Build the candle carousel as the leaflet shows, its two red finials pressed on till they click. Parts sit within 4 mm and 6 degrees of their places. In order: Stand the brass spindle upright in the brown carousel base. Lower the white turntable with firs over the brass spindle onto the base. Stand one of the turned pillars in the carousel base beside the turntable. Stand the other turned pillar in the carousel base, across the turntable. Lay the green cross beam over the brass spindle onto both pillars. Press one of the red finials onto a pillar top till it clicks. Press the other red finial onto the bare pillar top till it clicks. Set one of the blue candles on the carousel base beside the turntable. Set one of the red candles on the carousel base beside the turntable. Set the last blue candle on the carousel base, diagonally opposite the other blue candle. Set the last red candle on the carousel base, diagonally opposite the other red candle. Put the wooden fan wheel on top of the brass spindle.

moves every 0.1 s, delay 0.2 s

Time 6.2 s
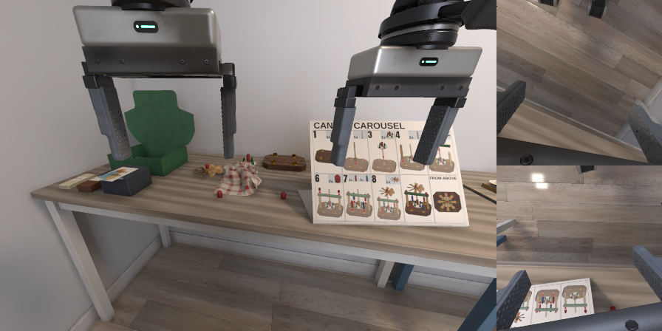C521 R542523306500600500400500497110e594488260 L476518299500600500400500496110e417481262 E497521

hold
R500499500 L500499500
R500495500e500495500 L500495500e500495500
R500490500e500490500 L500490500e500490500
R500486500e500485500 L500486500e500485500
R500482500e500482500 L500482500e500482500
R500478500e499479500 L500478500e501480500
R500475500e498479500 L500474500e502479500
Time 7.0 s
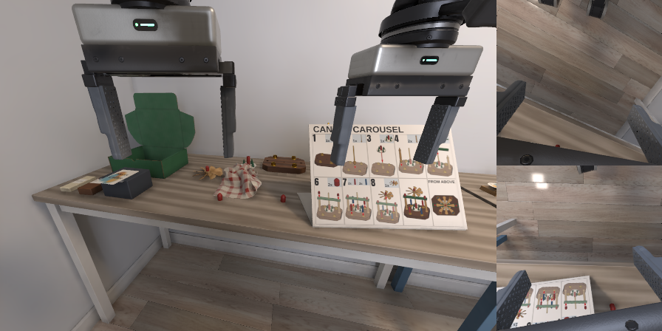C521 R542523306500600500400500497110e594487260 L476518299500600500400500496110e417479262 E497521

R500477500e499480500 L500477500e501480500
R500480500e500481500 L500480500e500480500
R500481500e500480500 L500481500e500480500
R500480500e500480500 L500480500e500480500
R500481500e500480500 L500481500e500480500
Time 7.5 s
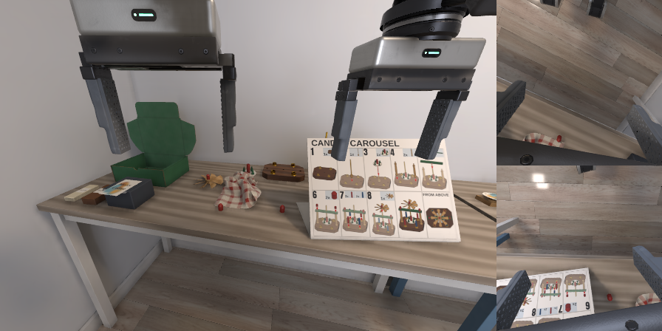C521 R542521306500600500400500497110e594486260 L476516299500600500400500496110e417479262 E497521

R500480500e500480500 L500480500e500480500
R500481500e501480500 L500481500e500480500
R500479500e500480500 L500480500e500480500
R500480500e500480500 L500480500e500480500
R500481500e501480500 L500481500e499480500
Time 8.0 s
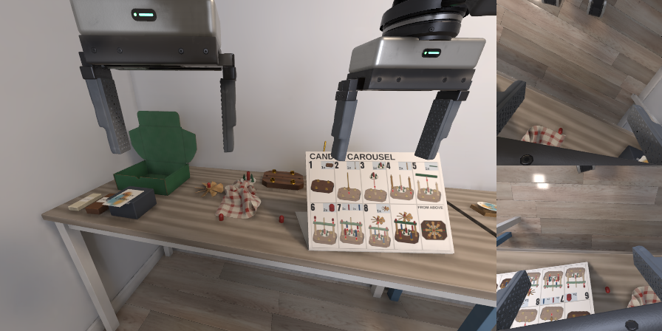C521 R542521306500600500400500497110e594488260 L476517299500600500400500496110e417480262 E497521

R500480500e501480500 L500480500e500479500
R500479500e500479500 L500479500e500479500
R500479500e500479500 L500478500e500479500
R500479500e500479500 L500479500e500479500
R500479500e500479500 L500480500e500480500
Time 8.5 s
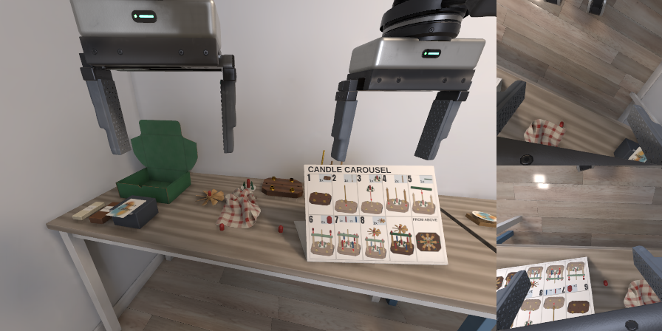C521 R542522306500600500400500497110e594486260 L476517299500600500400500496110e417479262 E497521

R500480500e500480500 L500480500e500480500
R500481500e501480500 L500481500e499480500
R500480500e500479500 L500480500e500479500
R500479500e500479500 L500479500e500479500
R500479500e500479500 L500479500e500479500
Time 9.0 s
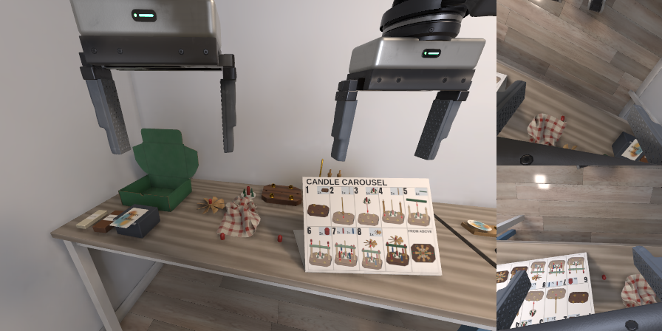C521 R542522306500600500400500497110e594486260 L476517299500600500400500496110e417479262 E497521

R500480500e501480500 L500480500e499480500
R500483500e501481500 L500483500e499480500
R500488500e502483500 L500488500e498482500
R500493500e501489500 L500492500e499489500
R500497500
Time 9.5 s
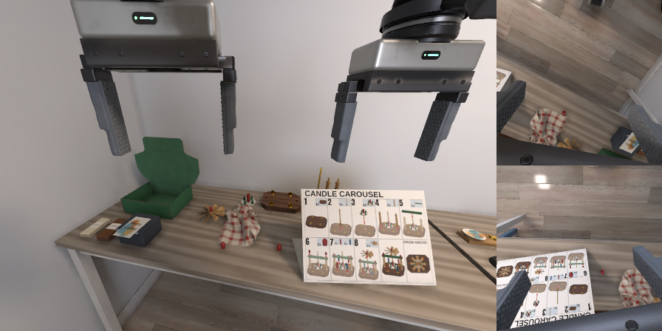C521 R542523306500600500400500497110e594487260 L476518299500600500400500496110e417480262 E497521

hold
hold
hold
B500500499
B500500491
B500500475
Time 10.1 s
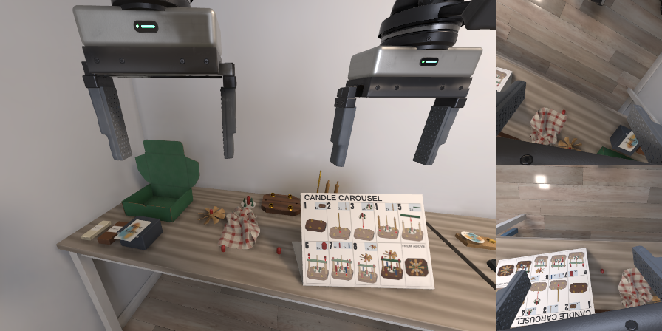C521 R542523306500600500400500497110e594488260 L476518299500600500400500496110e417481263 E497521

B500500458
L502500500 B500500445
R502500499 B500500437
B500500435
B500500439
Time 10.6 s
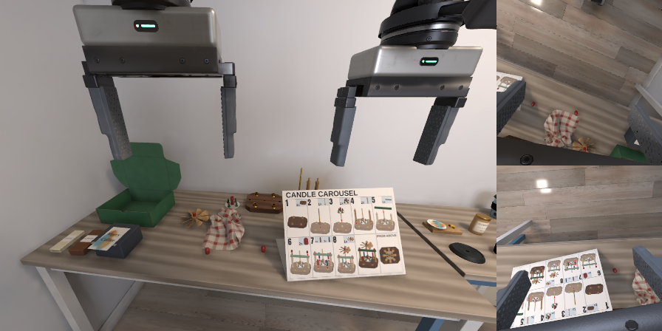C521 R542523306500600500400500497110e596488257 L477518299500600500400500496110e418481264 E497521

B500500448
R499499501 B500500462
B500500480
B502500491
R498500500 L498500500 B509500489
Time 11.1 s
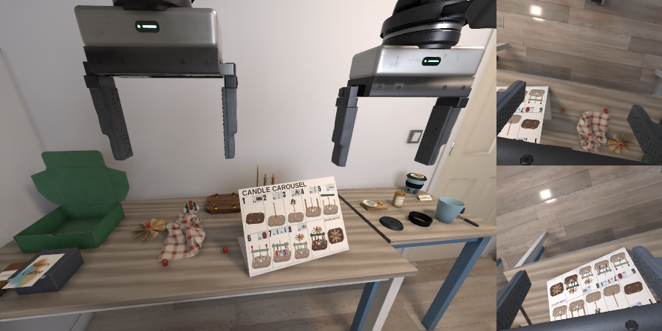C521 R543523306500600500400500497110e594488260 L477518299500600500400500496110e417481263 E497521

B520500476
L501500502 B530499462
R502501503 B539498449
B546497440
L501500501 B551497433
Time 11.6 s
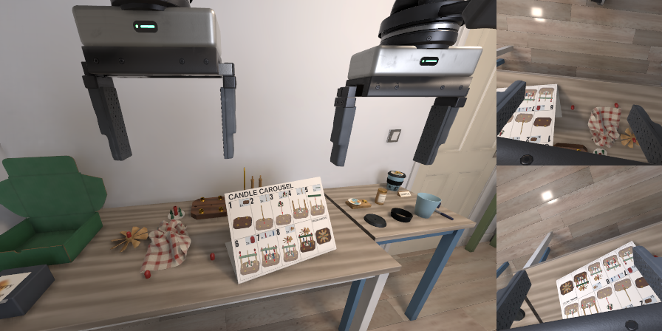C521 R543523306500600500400500497110e595488260 L477518299500600500400500496110e417481263 E497521

B554497428
B556496425
L501500500 B557496425
B555496428
B550497434
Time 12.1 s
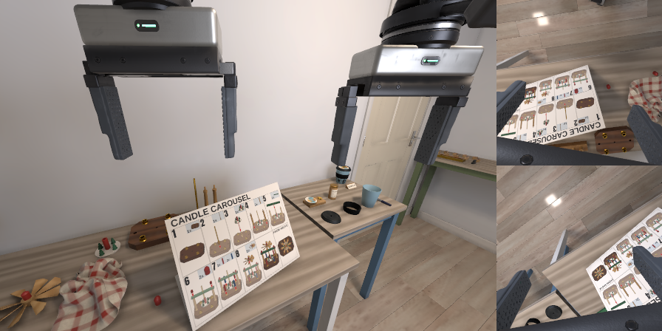C521 R543523306500600500400500497110e596488260 L477518299500600500400500496110e418481268 E497521

B544497441
B537498450
B529499462
B520500475
B509500488
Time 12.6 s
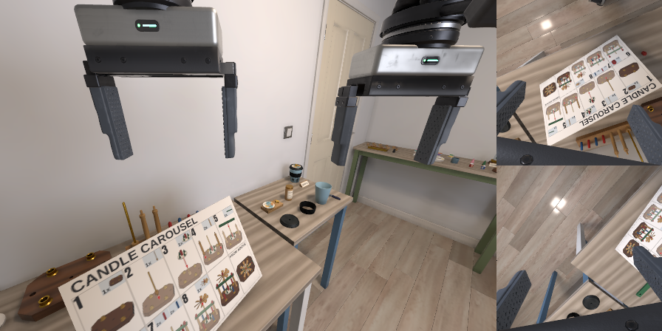C521 R543523306500600500400500497110e594488260 L477518299500600500400500496110e417480262 E497521

R498499498 L498499498
R499499498
hold
hold
hold
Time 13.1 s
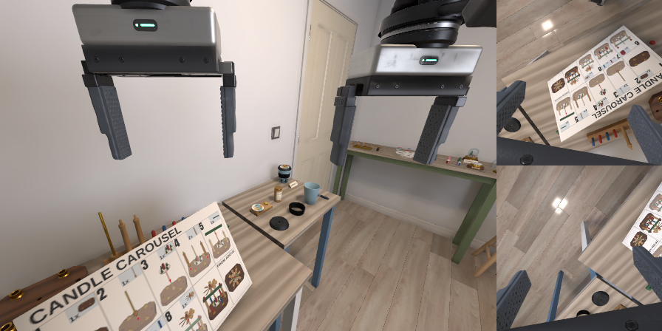C521 R542523306500600500400500497110e594488261 L476518299500600500400500496110e417481263 E497521

hold
hold
hold
hold
E511503
E536511
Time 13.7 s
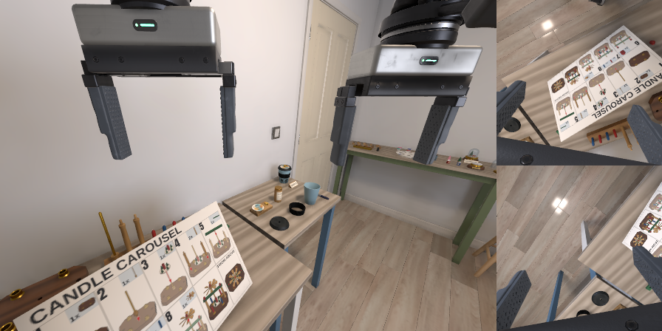C521 R542523306500600500400500497110e594488260 L476518299500600500400500496110e417481262 E497521

E569521
E601531
E624538
E633540
E627538
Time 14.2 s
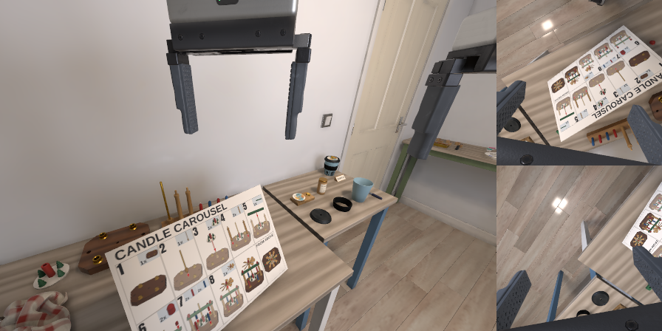C528 R569520284500600500406500534110e600485222 L505515302500600500406500534110e436478290 E519528

E606532
E573522
hold
hold
hold
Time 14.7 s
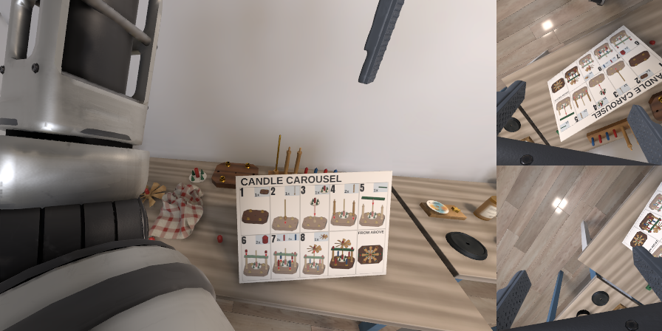C537 R588517240500600500436500577110e584482171 L541512288500600500436500576110e476474312 E549537

hold
hold
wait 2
R503503488 L497507509499506502460
R506505475 L494515518498512503460
R508507467 L492520524497516504460
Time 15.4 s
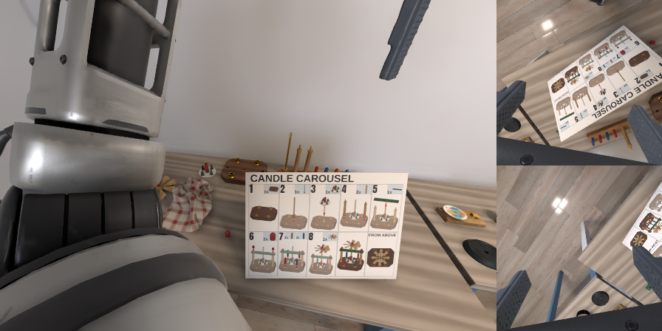C537 R589517235500600500437500578110e583482168 L542514290498600499442500581081e477475314 E550537

R508508463 L491522527497518505460
R508508461e507526469 L491523528497518506466
R508508462 L491523528498518506500
R508507467 L492523528498518507500e499515514
R506505474 L492522529498518507500
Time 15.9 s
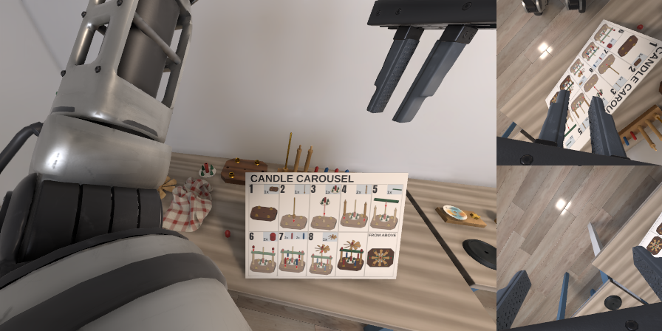C537 R593522215500600501437499578110e586495151 L537526305487599496472500596022e476485326 E550537

R503502486 L492522530499518506500
R501501496 L493522530500518506500
L494523529500518506500e501507505
L495522529500518506500e501503502
L495521529501519506500e502507504
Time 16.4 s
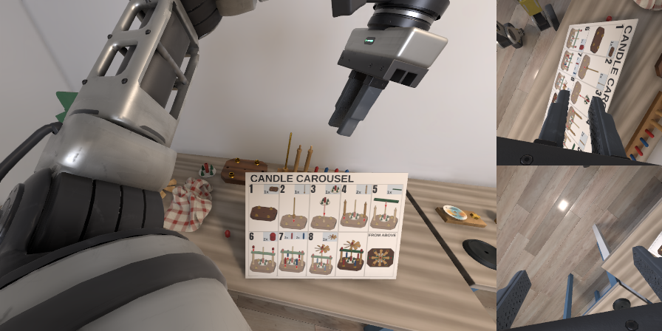C537 R594523210500600500437500578110e586500146 L534538321475597501505501600022e477492331 E550537

L496522530502519506500
L497522531502518506500
L497522531502518506500
L498522530503518506500
L499522530503518505500
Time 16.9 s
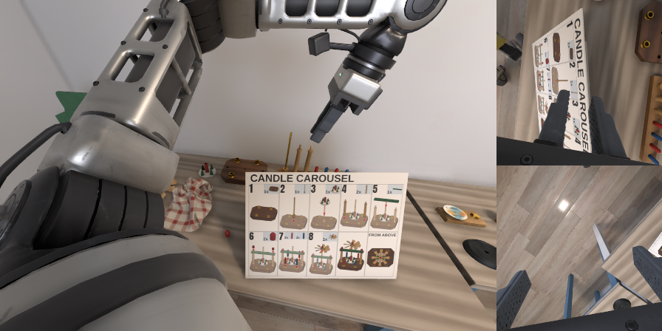C537 R594523210500600500437500578110e586500146 L532550337466593514539500592022e478498335 E550537

L500522531503518505500
L500522531504519505500e502508504
L501522531504519505500e502507503
L502522531504518505500e500509504
L503522531505518504500e500511505
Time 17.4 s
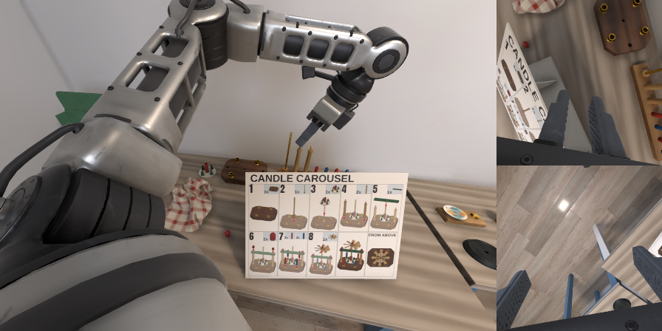C537 R594523210500600500437500578110e586500146 L532561353465589530566500575022e480503338 E550537

L504521531505518504500e499513506
L504522531505518504500
L505522531505518503500
L506522530506519502500
L507521530506519502500e495515506
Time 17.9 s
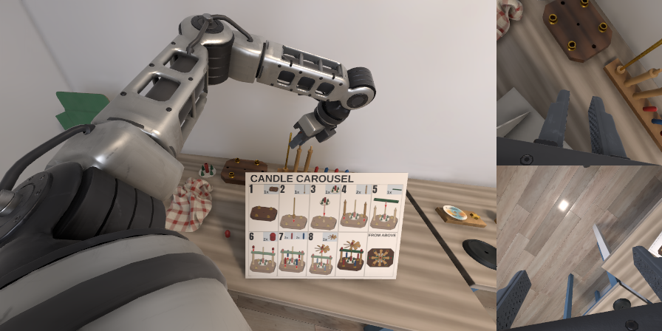C537 R594523210500600500437500578110e586500146 L534573370472583549587501549022e480510340 E550537

L508521530506518502500e494521507
L509522531506518501500e494522507
L509522531506518501500
L509521530507518501500
L508518526506516500500e492519505
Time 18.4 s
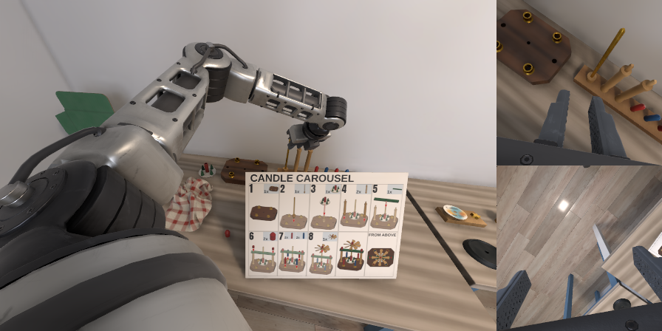C537 R594523210500600500437500578110e586500146 L539585386489576565599500516022e477520344 E550537

L506515521504513500500
L503509512503508499500
hold
hold
hold
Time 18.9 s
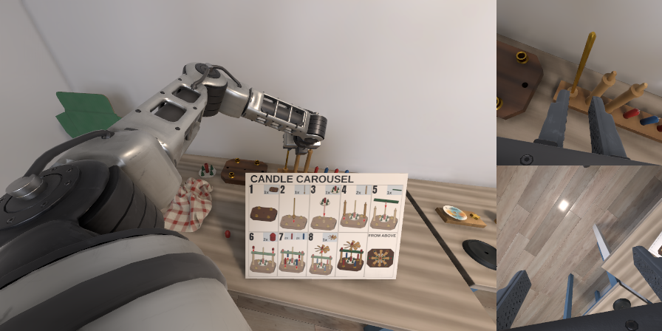C537 R594523210500600500437500578110e586500146 L542592395502570571600500497022e474526345 E550537

L500506509
L500513519
L500518523
L500519523
L500520522
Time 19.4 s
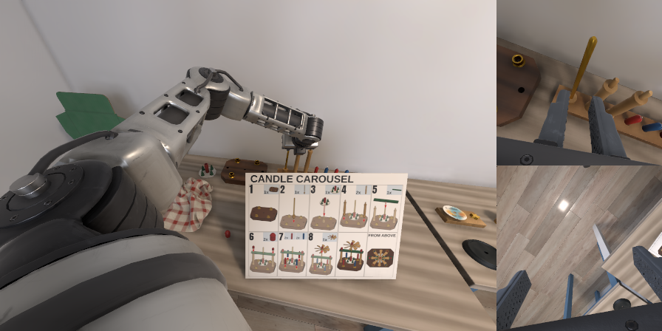C537 R594523210500600500437500578110e586500146 L542597402502571571600500497022e477529345 E550537

L500520521500500500500
L500519519
L500516515
L500509509
hold
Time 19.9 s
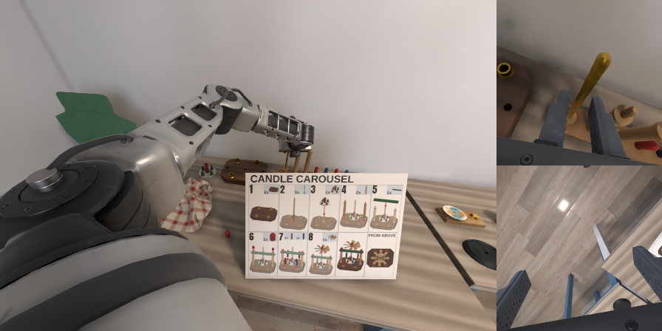C537 R594523210500600500437500578110e586500146 L542607413502571571600500497022e483537344 E550537

hold
L500499500500500500478
L500500500
hold
hold
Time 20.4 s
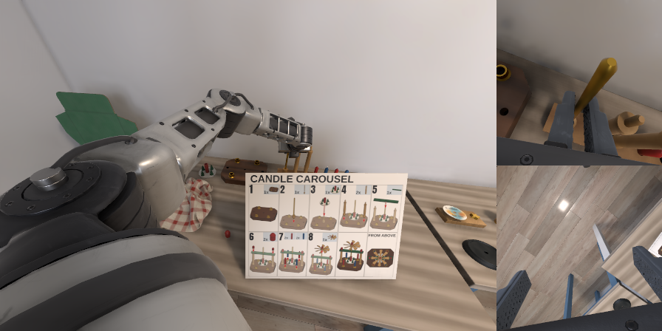C537 R594523210500600500437500578110e586500146 L542608414502571571600500497007e483538344 E550537

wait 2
L500494500
L500487500
L500481500
L498481500
L488481502500504500500
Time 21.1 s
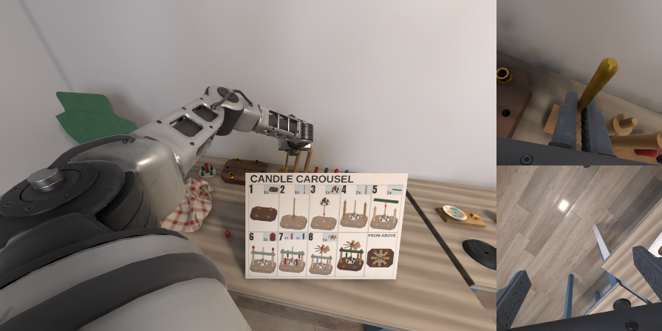C537 R594523210500600500437500578110e586500146 L542603413502571571600500497007e482536344 E550537

L475482503500508500500e464484506
L462489503500512500500e447491505
L455497503500515500500e436502501
L451500504500516500500
L450501504500516500500
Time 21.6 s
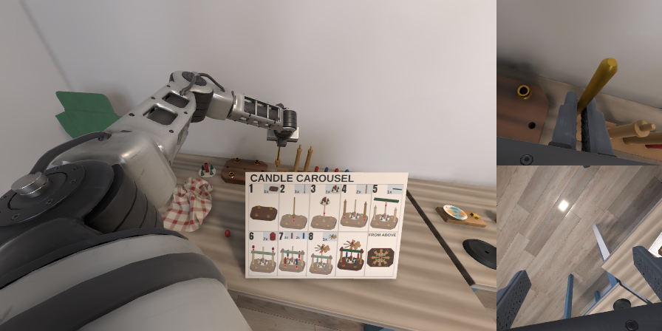C537 R594523210500600500437500578110e586500146 L524596415516571569597500477007e459531346 E550537

L451501504500516500500
L452501504500516500500
L457500503500514500500
L465500502500511500500
L481500501500506500500
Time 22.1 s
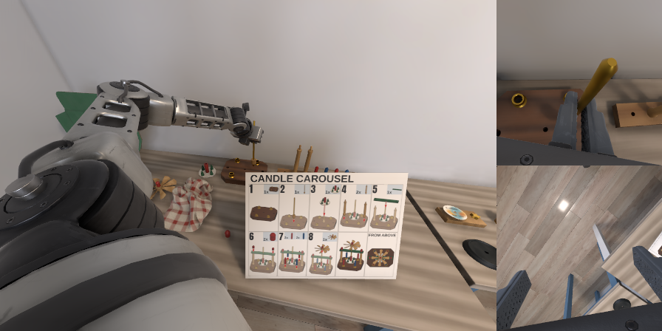C537 R594523210500600500437500578110e586500146 L499596417535571562587500451007e430534339 E550537

L494500501
hold
hold
hold
L499502500
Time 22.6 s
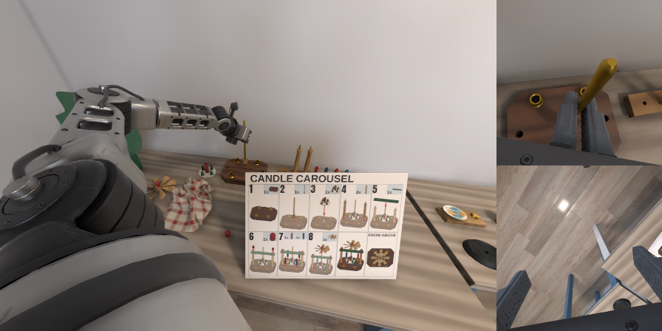C537 R594523210500600500437500578110e586500146 L496596418537571560585500448007e426535337 E550537

L500505500
L500506500
L500505500500501501500
L500504500
L500505500500500500500
L500505500
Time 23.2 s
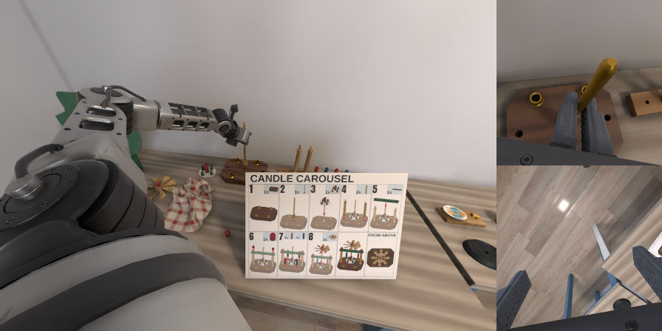C537 R594523210500600500437500578110e586500146 L496599418537571560585500447007e427535337 E550537

L500505500
L500505500
L500505500
L500504500
L500504500
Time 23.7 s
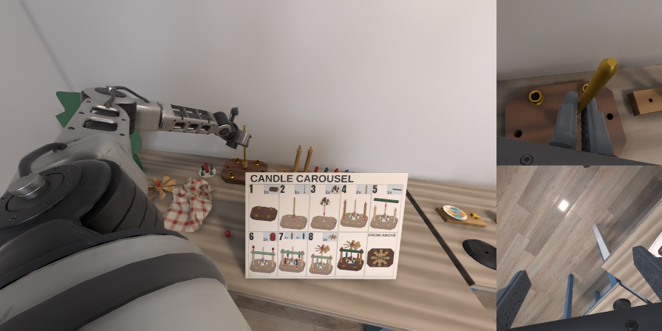C537 R594523210500600500437500578110e586500146 L496602418537571560585500448007e428535338 E550537

L500505499
L500505499
L500505500
L500505500
L500505500
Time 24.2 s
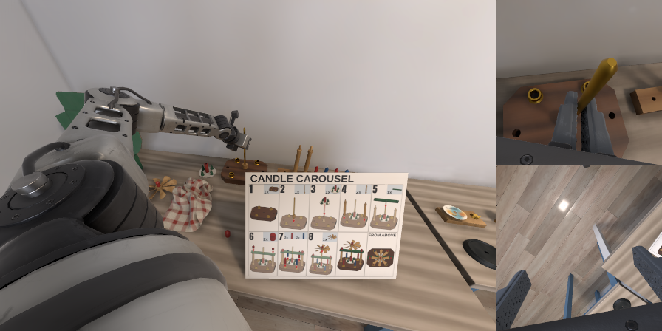C537 R594523210500600500437500578110e586500146 L496605418537571560585500448007e429536338 E550537

L500504500
L500502500
hold
hold
L500501500500500500515
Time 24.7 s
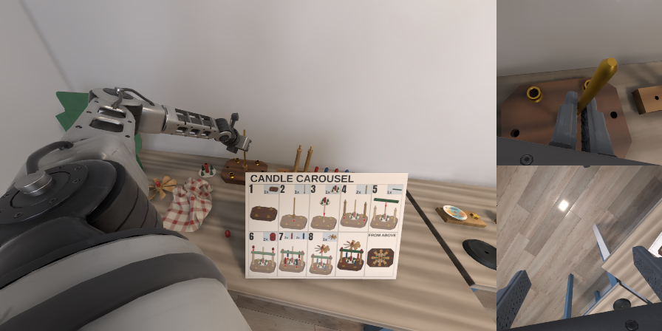C537 R594523210500600500437500578110e586500146 L496607418537571560585500448007e430536339 E550537

hold
hold
hold
L498495496
L494488490
L491483485
